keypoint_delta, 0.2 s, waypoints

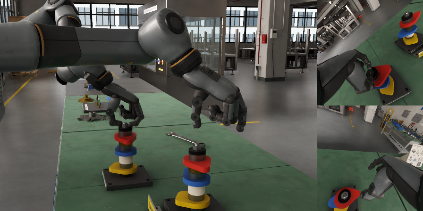R 123 177 678, 5 97 25, 93 5 -37, 48, tips 17 2 123, 27 90 125, 6 43 75, -13 40 67. L -95 253 948, 1 100 0, -97 0 -26, 5, tips 16 -30 107, 25 -59 109, 6 -43 72, -13 -40 64. Base. Camera 415, 0 20 98, 100 0 0

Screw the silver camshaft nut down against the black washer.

R500499500504501499495501502t500500500i501500500m500500500r500500500 L502500499503500510494500490t504478490i498520487m500500498r500500498 B500500500
